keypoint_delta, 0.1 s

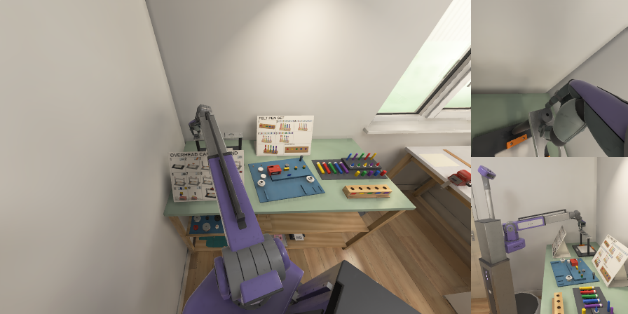R -265 621 870, 0 100 0, -76 0 66, 14, tips 13 23 122, 19 69 123, 7 35 81, -8 30 73, -18 31 64. Base. Head -49 44. Camera 1667, 0 69 72, 100 0 0

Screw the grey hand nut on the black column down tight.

R500500500493500506507500494t485507500i514493500m500500500r500500500l500500500 B500500500
